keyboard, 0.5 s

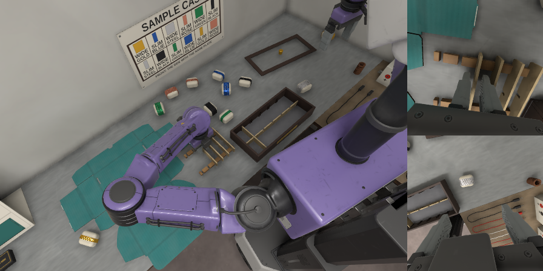R 421 576 713, 0 100 0, 88 0 48, 94. L -83 820 423, 0 100 0, 77 0 64, 20. Base. Camera 846, -8 86 51, 100 10 0

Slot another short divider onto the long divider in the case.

L> r13 x20
